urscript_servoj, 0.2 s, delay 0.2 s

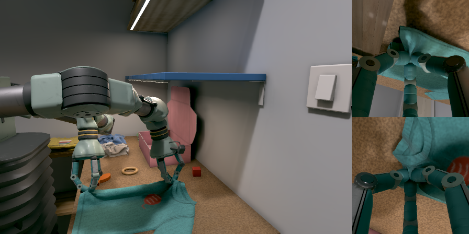R joints 99 10 -113 72 -112 81 40, 630 -55 51, 24 -6 -97, -97 -1 -24, 2, tips 0 -10 143, 9 5 143, -7 4 143. L joints 68 15 -72 121 -144 111 124, 371 -64 51, 3 -34 -94, 50 82 -29, 2, tips 0 9 144, 8 -4 143, -8 -5 143. Torso joints 265. Base. Camera 485 -735 385, 22 96 -17, 97 -23 1
servoj([1.7348, 0.1739, -1.9756, 1.2628, -1.9562, 1.4195, 0.6943]) # right
rq_move(251) # right
set_thumb([0.000, -0.010, 0.143]) # right
set_index([0.009, 0.005, 0.143]) # right
set_middle([-0.007, 0.004, 0.143]) # right
servoj([1.1908, 0.2543, -1.2639, 2.1069, -2.5170, 1.9321, 2.1606]) # left
rq_move(251) # left
set_thumb([0.000, 0.009, 0.144]) # left
set_index([0.008, -0.004, 0.143]) # left
set_middle([-0.008, -0.005, 0.143]) # left
set_torso([0.265])
set_base([0.000, 0.000, 0.0000])

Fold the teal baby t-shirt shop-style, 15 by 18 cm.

servoj([1.6724, 0.0245, -1.9830, 0.9892, -1.8514, 1.5186, 0.5004]) # right
rq_move(241) # right
set_thumb([0.000, 0.007, 0.133]) # right
set_index([-0.012, -0.007, 0.128]) # right
set_middle([0.013, -0.007, 0.127]) # right
servoj([1.1590, 0.3347, -1.2801, 2.1365, -2.5102, 1.9158, 2.1261]) # left
rq_move(238) # left
set_thumb([0.000, -0.007, 0.134]) # left
set_index([-0.014, 0.008, 0.127]) # left
set_middle([0.014, 0.007, 0.127]) # left
set_base([0.000, 0.000, 0.0001])
